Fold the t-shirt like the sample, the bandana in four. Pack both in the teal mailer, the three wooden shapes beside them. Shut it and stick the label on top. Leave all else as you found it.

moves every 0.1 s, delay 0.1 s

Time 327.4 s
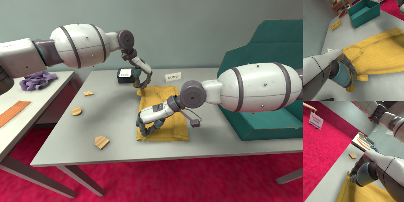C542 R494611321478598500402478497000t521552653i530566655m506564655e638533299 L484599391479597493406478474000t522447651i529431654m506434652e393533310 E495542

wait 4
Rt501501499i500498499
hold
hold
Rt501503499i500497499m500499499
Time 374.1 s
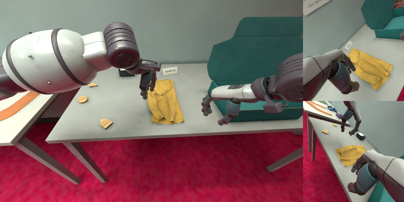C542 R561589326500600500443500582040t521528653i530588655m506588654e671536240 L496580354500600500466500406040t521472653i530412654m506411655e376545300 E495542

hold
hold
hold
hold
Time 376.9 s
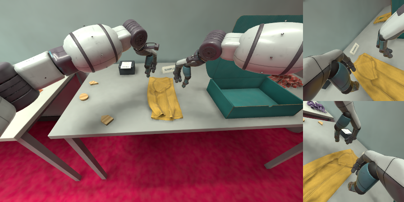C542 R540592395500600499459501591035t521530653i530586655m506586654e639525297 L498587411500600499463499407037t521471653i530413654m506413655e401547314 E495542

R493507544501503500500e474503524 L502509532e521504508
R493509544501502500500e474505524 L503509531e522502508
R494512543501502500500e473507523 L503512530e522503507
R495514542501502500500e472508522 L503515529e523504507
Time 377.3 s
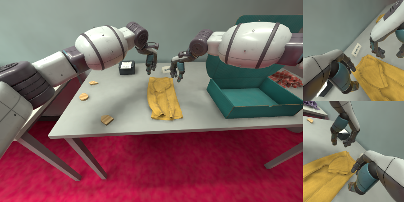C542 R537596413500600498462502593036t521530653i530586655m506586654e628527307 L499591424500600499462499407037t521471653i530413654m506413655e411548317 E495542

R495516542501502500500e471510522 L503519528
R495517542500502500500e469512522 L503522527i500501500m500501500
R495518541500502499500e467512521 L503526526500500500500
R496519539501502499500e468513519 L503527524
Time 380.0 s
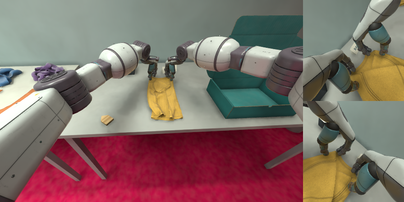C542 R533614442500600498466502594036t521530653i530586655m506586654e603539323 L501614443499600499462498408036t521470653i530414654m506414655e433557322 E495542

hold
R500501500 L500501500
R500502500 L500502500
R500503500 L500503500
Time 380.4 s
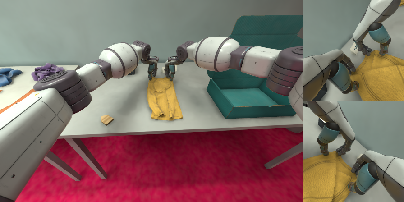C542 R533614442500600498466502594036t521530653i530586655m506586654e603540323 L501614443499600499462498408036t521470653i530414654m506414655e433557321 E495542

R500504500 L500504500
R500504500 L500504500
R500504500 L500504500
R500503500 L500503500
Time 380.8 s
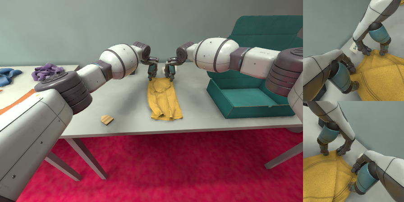C542 R533615442500600498466502594036t521530653i530586655m506586654e603540323 L501616443499600499462498408036t521470653i530414654m506414655e434558321 E495542

R500504499 L500503500
R500504500 L499503500
R500504500 L500504500
R500503500 L500504500
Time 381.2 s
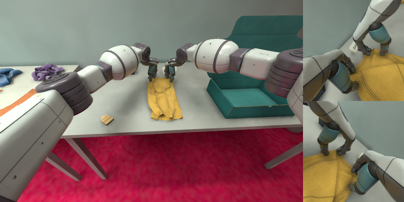C542 R533617442500600498466502594036t521530653i530586655m506586654e603541323 L501617443499600499462498408036t521470653i530414654m506414655e434558321 E495542

R500503500 L500504500
R500504500 L500504500t500499500
hold
L500504501
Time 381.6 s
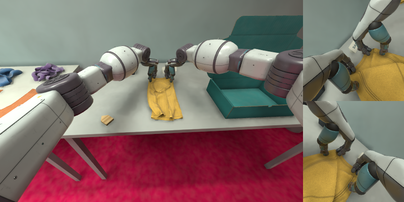C542 R533617442500600498466502594036t521530653i530586655m506586654e603541323 L501618443499600499462498408035t521470653i530414654m506414655e434559321 E495542

hold
hold
R501505501 L499505500
hold
hold
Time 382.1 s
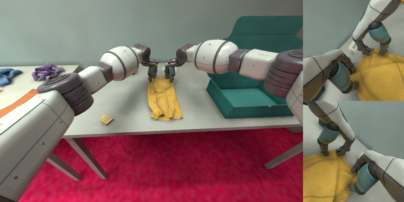C542 R533617442500600498466502594036t521530653i530586655m506586654e602542323 L501618443499600499462498408034t521469653i530414654m506414655e434559322 E495542

R500505500
Lt500501500
hold
Rm500499500 L500505502499500500500
R500505501499500499500 L500505502498500501500
R500505501498500499500t501499501 L500505501498500501500t500501501
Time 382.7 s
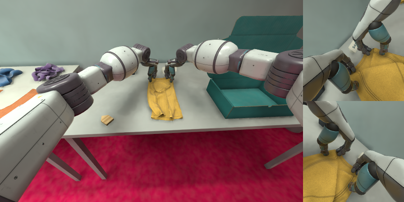C542 R533617442500600498466502594035t521530653i530586655m506586654e602541324 L501618443499600497462497408035t521469653i530415654m506414655e436558322 E495542

Rm500500501 L500505501
hold
R500506500 Lt500502500
Li500499501m500499500
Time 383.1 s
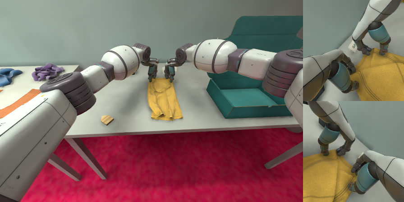C542 R533617442501600497466503594035t521530654i530586654m506585655e602542324 L501618443498600496462496408035t521469653i530415654m506415654e436558322 E495542

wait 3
Rt501499500
R501506500t500502500m500499500 Lt500499500i500502500
Rt500506499i500498500m500498500 L500506500499500500500t501494499i500505499m500502500
R501506499t501512498i500494499m500496499 L499506499t501486497i500509498m500504499
Rt502519495i500488497m500494498 Lt502478494i500514496m500507498
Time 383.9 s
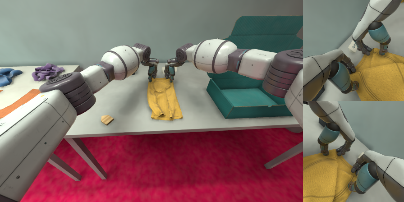C542 R533617442501600497466503594031t521533653i530585654m506584655e602542324 L501618443499600496462496408031t521468653i530418654m506415654e436558322 E495542

R501505499t503525492i500484495m500491497 L499505500499500501500t502475492i500515495m500508497
Rt502520493i500487496 L500504500i500513496m500507498
R501504499t501514495i500491497m500494498 L499504499t501489496m500505499
Ri500492498m500496499 Lt501490497i499510498m500504500
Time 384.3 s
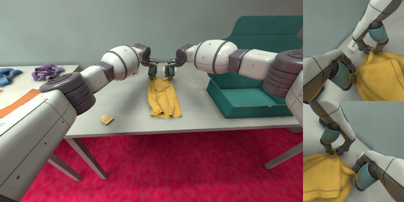C542 R533618441501600497466503594002t524552648i530573651m506576652e602542323 L501619442498600495462495408003t523449648i530428652m506423651e436558322 E495542

R502504498t501510496i499491498m500496499 L499504498t501489497i499511497m500504500
Rt501511497i499490498m500496500 L499505499t501488496i499512496m501505499
R502505499t501512496i499489497m500495500 L499505499t501486495i500513496m501505499
R502506499499500499500t501513495i500488496 L498506499t501486495i500514496m500505499
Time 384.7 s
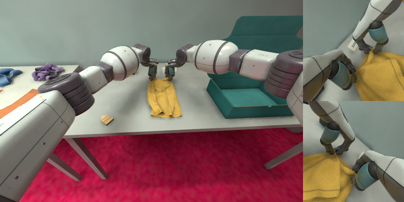C542 R533618441501600497466503594000t523553649i529573652m506573652e603542323 L501619442498600496462495408001t523449649i529428653m506427652e435559322 E495542

R502506499t501514495i500487496m501494499 L498506499m500504499
R502506499t501515495 L498506499t501484495i499515495m500505499
R502506498 Lt501483494i499516494m500505499
Rt501516494i500485495m500494498 L498507499
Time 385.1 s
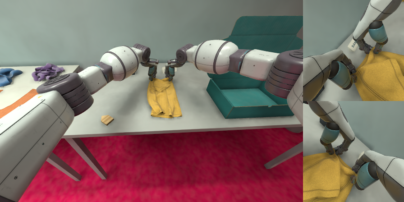C542 R533617441501600497466503594000t523553650i530573653m506571653e604541323 L501618442498600496462496408000t523449650i530428654m506429652e434559322 E495542

Rt501516493 L498507499t501482493i500517494m500506498
R502506499i499484495 L498506499i500518494
Rt501517493m500494498
Lt501481492i499518493m501506498
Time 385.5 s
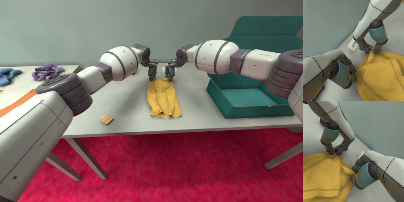C542 R533617440501600497466503594000t523553650i530573654m506570653e604541323 L500618441498600496462496408000t524449651i530428654m506430653e433559321 E495542

R502507500i500484494m500494498 Li499518493
Rt501518493i500483494
Rm501494497
hold
Rt501519492 Li498518493m500506497
Rm500493498
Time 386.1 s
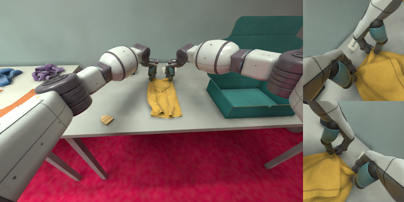C542 R533617440501600497466503594000t523553651i530573654m506569653e604541323 L500618441498600496462496408000t524449651i530429654m506430653e433559321 E495542

Lt501480492
R502504500 L498503500500499500500i500519493
R502498499500501500500i499482494 L498497499501499500500
R501491498501501500500t501520492 L498490498502499499500
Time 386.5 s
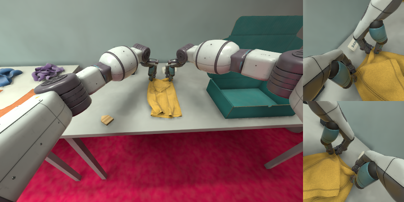C542 R534617439501600497467503594000t523553651i530572654m506568653e605541322 L500618440499600497463496407000t524449651i530429655m506431653e431559321 E495542

R501483496503500501500i499482493 L500482496503499499500t501479491
R501478494504500501500t501521491i499482493m501494497 L499477494503499499500m500506498
R501476492504500501500m501493497 L500475491504500498500
R500476490504499501500 L500476488504500498500
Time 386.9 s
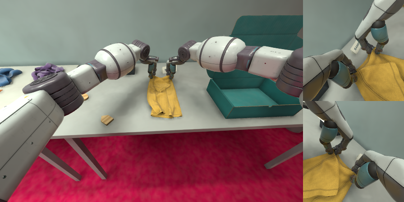C542 R533609437500600502467498594000t523553651i531572655m506567653e610537320 L500609438501600502463502407000t524449651i531429655m506432653e424557320 E495542

R501478488504500501500t501521491e518487490 L499477486504499498500i499519492
R501479485504500502500e519486489 L499477484504499499500e475492495
R501478483504500502500 L500478481504499499500e475492494
R501479481503499502500 L501478479503500498500e476494493
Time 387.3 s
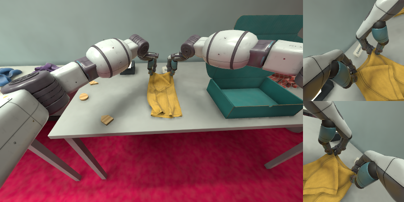C542 R534599432498600508467491594000t523553651i531572655m507567653e618532315 L500599432502600508465509407000t524449651i532429655m506432653e413555317 E495542

R501481479503499501500 L501481477503500498500e476497492
R501484478504500501500 L500482476503499498500e476496492
R500484476504500502500 L501484474504499498500
R501485474503500502500 L500485472504499498500m501506497
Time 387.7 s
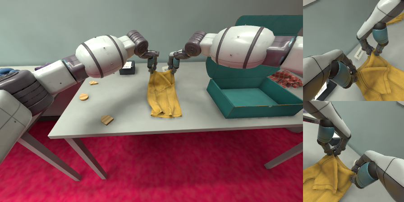C542 R534592424496599514466486593000t523553651i531572655m507567653e624530310 L501592424505599513466514407000t524449651i532429655m506432653e406553315 E495542

R501486473503500502500 L500486471503500499500
R501489473504500502500 L501488470503500499500
R501491472504499501500e519498483 L501491469504500499500
R502493472503499501500e518497483 L501493468504499498500
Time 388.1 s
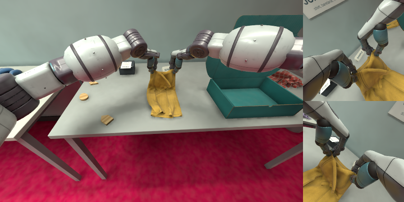C542 R534587412493598520466479592000t523553651i531572655m507567653e635529301 L501586410507598520467522408000t524449651i532429655m506432653e394554309 E495542

R501493471503500502500 L501494468503499498500
R501496470504500502500 L501497468503499499500e483502490
R501499470504500501500 L501499468503500499500e484503490
R501501471504499501500 L501500467504500499500e486506490
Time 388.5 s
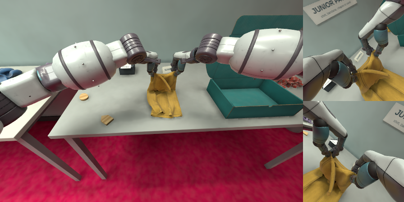C542 R535584400491596526467472590000t523553651i531572655m507567653e643530294 L502584397509596526469528409000t524449651i532429655m506432653e387556305 E495542

R501502471503499502500 L500502468504499499500e485508489
R501504472503500502500 L501505469503499499500e488509490
R501506472504500502500 L501507470503499499500e488510490
R501508473504500501500 L502509470504500498500e490511490
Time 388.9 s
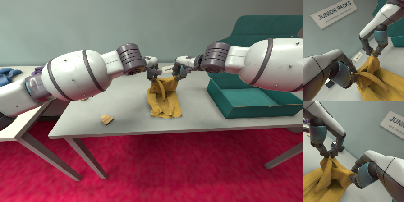C542 R535586388488594532467466588000t523553651i531572655m507567653e649534286 L502585384510594532471534411000t524449651i532429655m506432653e381560301 E495542

R501511474504499501500 L501511471504500498500
R500511476504499502500 L500511473504499499500
R500513477504500502500 L500514475503499499500
R501515479503500501500 L501516477504499499500i497519492
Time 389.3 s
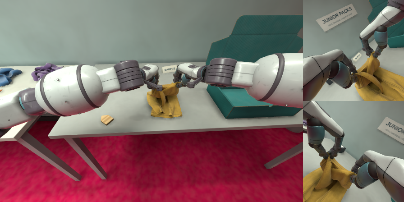C542 R535589379486592537467461586000t523553651i531572655m507567653e653537282 L502589374512592537472539412000t524449651i532429655m506432653e378565297 E495542

R501517480503500501500 L501518479504499499500
R501519482504500502500e507510488 L501520480504499499500e495516490
R501520484504499502500 L501521483504500499500
R501520487504499502500 L500522485504500499500
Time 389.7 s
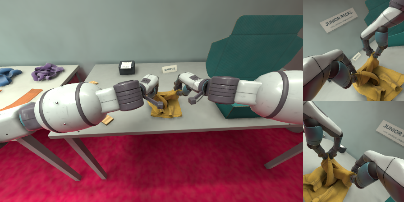C542 R535596371484590542468455584000t523553651i531572655m507567653e656542276 L503597365513589543474545415000t522449651i529429655m506432653e376572293 E495542

R501522488504500501500 L500523487504499499500
R501523491503500501500 L500524489503499499500e499518491
R501524494 L500524493e499515492
R500521496 L500522496e500512494
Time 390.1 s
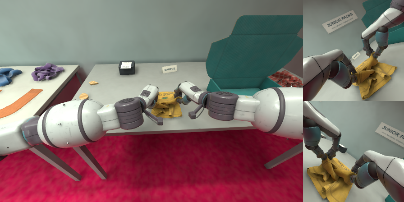C542 R536605367482587546468451581000t523553651i531572655m507567653e658548273 L503606361514587547475549417000t522449651i529429655m506432653e375580288 E495542

R500516498 L500517498500499500500e501509496
R500511499 L500511499
hold
L500501500
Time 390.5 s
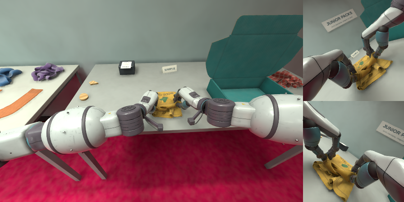C542 R535611366482587546468451581000t523553651i531572655m507567653e657551273 L503612360514587548476550416000t522449651i529429655m506432653e375584286 E495542

hold
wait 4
R501502498t501519492i498483493m500495497 L500502498t502481493i500518493m500505498
R501504497t500508497i499490496m500498499 L500504496t501492497i500510496m500501499
R501503495t498493501i499500499m499506500 L500503495499500500500t499506501i501500499m499495501
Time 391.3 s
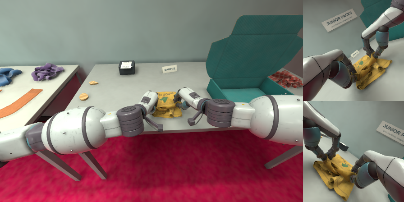C542 R536611365482587546468451581000t523553651i530572655m506567653e658551273 L503612359514587548476550416000t522449651i529429655m506431653e375584286 E495542

R501500495498500499500t498491502i500499500m499504501 L500501495498500501500t499508502i501499500m500496501
R501499494497500498500t498487502i500504500m499508501 L500499494497500501500t499512502i501495500m500493501
R501499493496500498500t499491502i500503501m500504501 L500499493495500501500t499508502m500497501
R501499492494500498500t500493500i500506500m500505500 L499499492494500502500t500507501i500494500m500495500
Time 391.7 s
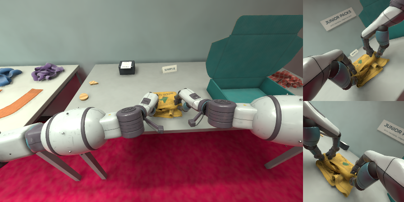C542 R536612362484589542467455583013t521541653i530574654m505575654e658550272 L503613356513589544476546414014t521459653i530425654m506425655e375584286 E495542

R501498491493500498500t500499500i500501500m500501500 L500498491493500502500t500501500i500498500m500499500
R501498490493500498500t500497500i500504500m500503500e501488501 L501499489493500502500t500503500i499496500m500496500
R501499488493500497500t500499500i500501500m500501500 L501499487493500502500t500501500i499500500m500499500
R501498486493500497500t500496500i500505500m500505500 L500499486493500502500t500504500i500496500m500496500e502491506
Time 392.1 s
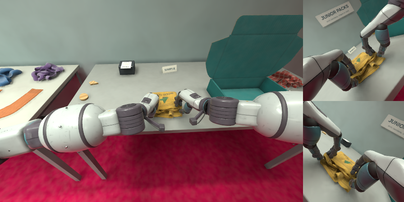C542 R537611359486593535466462586018t521538653i530577655m505577654e658547272 L503612352511593536474538411020t521462653i530422655m506422655e375582288 E495542

R501498484493500497500t500499500i500501500m500501500 L500498486492500502500t500501500i500499500m500499500
R501498484493500497500t500496500i500504500m500504500 L501498485492500503500t500504500i500496500m500496500
R501498484493500497500t501495500i500506500m500505500 L502498483493500503500t500505500i500495500m500495500
R500497484493500497500 L501497484493500502500
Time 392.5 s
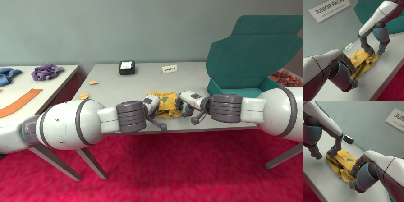C542 R537611351491596525465474590027t521534653i530582654m505582654e659544272 L503612345507596526473527407028t521466653i530418655m506417655e377579291 E495542

R500495484493500497500 L501495484493500502500
R500493484493500498500i500501500 L502493485494500502500e504491507
R500491485494500498500t500499500 L502491485494500502500e504490508
R500485487495500498500 L502485486495500502500e504488509
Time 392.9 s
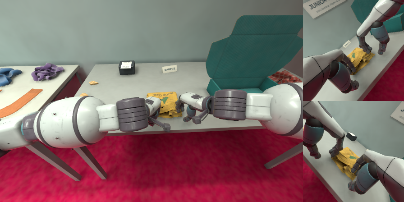C542 R538608344494598516464483592033t522531653i530585655m505585654e659541271 L503609338505598517473518405034t521469653i530415655m506415655e378576293 E495542

R500480488495500498500 L501479488495500501500e505487509
R500471492494500498500 L501472492494500502500e506481512
R499467496493500497500 L501467496493500502500e508477514
R499463500491500497500 L501463500491500503500e511473517
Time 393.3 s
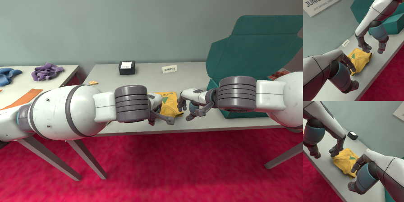C542 R538598340497600509464491593034t522531653i530585655m505585654e659536272 L503599334503600509472510404034t521469653i530415655m506415655e380569298 E495542

R499464502490500496500e492478513 L501464502490500503500e512474516
R499476502493500497500e494482510 L501476502492500502500
Re495492506 L500490501
hold
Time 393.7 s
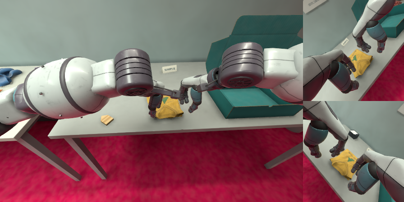C542 R538588340501600499464501593034t522531653i530585655m505585654e657530275 L504589334500600499472499404034t521469653i530415655m506415655e383562302 E495542

hold
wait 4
B500498500
B500496500
B500494500
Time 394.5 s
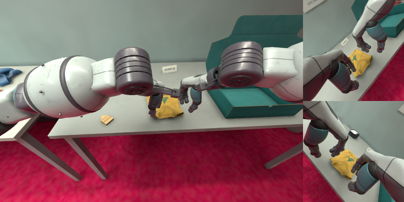C542 R538588340501600499464501593034t522531653i530585655m505585654e657530275 L504588334500600499472499404034t521469653i530415655m506415655e384562302 E495542

B500493500
B500492500
B500491500
B500489500
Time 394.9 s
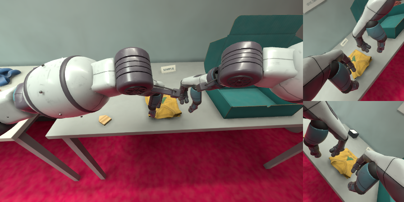C542 R538588340501600499464501593034t522531653i530585655m505585654e657530275 L504588334500600499472499404034t521469653i530415655m506415655e384562302 E495542

B500487500
R501500500 B500485500
B500484500
B500483500
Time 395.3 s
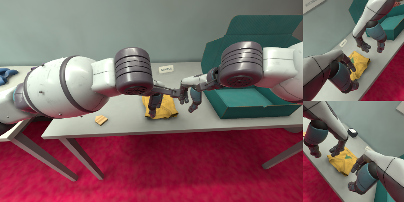C542 R538588340501600499464501593034t522531653i530585655m505585654e657530275 L504588334500600499472499404034t521469653i530415655m506415655e384562302 E495542

B500482500
B500480500
B500479500
B500477500
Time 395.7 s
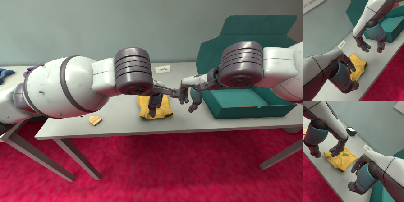C542 R538587340501600499464501593034t522531653i530585655m505585654e658530275 L504588334500600499472499404034t521469653i530415655m506415655e385562302 E495542

B500476500
B500475501
B500474500
B500472500
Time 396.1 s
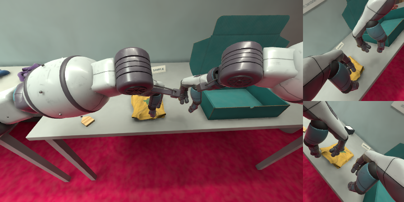C542 R538587340501600499464501593034t522531653i530585655m505585654e658530275 L504588334500600499472499404034t521469653i530415655m506415655e385562302 E495542

B500471500
B500470501
B500469500
B500468500
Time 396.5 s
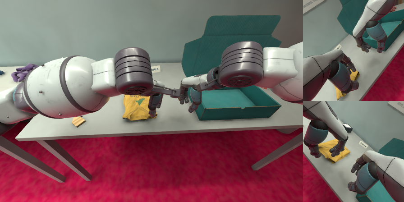C542 R538588340501600499464501593034t522531653i530585655m505585654e658530275 L504588334500600499472499404034t521469653i530415655m506415655e385562302 E495542

B500467500
B500466500
B500465500
B500464500
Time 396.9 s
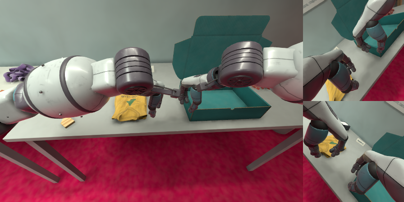C542 R538587340501600499464501593034t522531653i530585655m505585654e658530275 L504588334500600499472499404034t521469653i530415655m506415655e385562302 E495542

B500463500
B500462500
B500462500
B500461500
